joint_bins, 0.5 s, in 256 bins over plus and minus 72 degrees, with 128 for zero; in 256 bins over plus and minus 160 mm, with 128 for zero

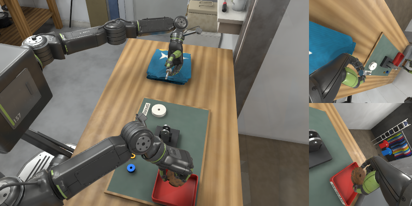R joints 98 21 -90 69 -110 65 -155, 659 -90 93, 9 -17 -98, 92 40 1, 35, tips 15 13 124, 15 82 125, 6 45 62, -10 42 56, -22 42 51. L joints 89 46 -84 22 134 -108 51, 540 374 104, -25 -96 -7, -34 2 94, 15, tips 15 -32 124, 23 -62 125, 6 -62 124, -10 -43 56, -22 -42 51. Torso joints 237. Base. Camera 664 -398 742, -16 65 -74, 97 25 1

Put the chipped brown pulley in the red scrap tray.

121 128 120 131 116 121 131 53 128 128 128 128 128 128 128 128 128 128 128 128 128 128 128 128 128 128 128 128 128 128 0 128 128 128 128 128 128 128 128 128 128 128 128 128 128 128 128 128 128 128
